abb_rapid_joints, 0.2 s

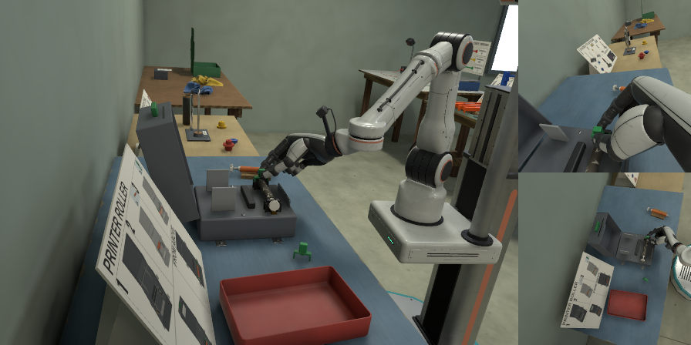R joints -37 0 124 -90 73 157, 604 131 113, 76 9 -65, 11 -99 0, 0, tips 22 52 176, 25 79 178, 9 61 101, -14 57 90, -30 56 81. Torso joints 398. Camera 756 1184 527, -12 -92 -37, -99 10 7
MoveAbsJ [-36.7,-0.5,124.0,-89.7,72.8,156.7], vmax, fine, tool0;
g_MoveTo 0.0;
Set_thumb [22.4,51.7,175.8];
Set_index [25.0,78.7,177.9];
Set_middle [8.7,61.4,101.3];
Set_ring [-13.6,57.0,89.9];
Set_little [-30.0,56.4,80.9];
Set_torso [398.0];

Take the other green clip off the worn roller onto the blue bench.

MoveAbsJ [-36.6,-0.8,123.7,-89.5,73.0,156.0], vmax, fine, tool0;
g_MoveTo 0.3;
Set_thumb [23.5,67.7,169.8];
Set_index [26.0,61.7,170.9];
Set_middle [8.7,61.4,96.3];
Set_ring [-13.7,57.0,85.9];
Set_little [-29.0,56.9,78.7];
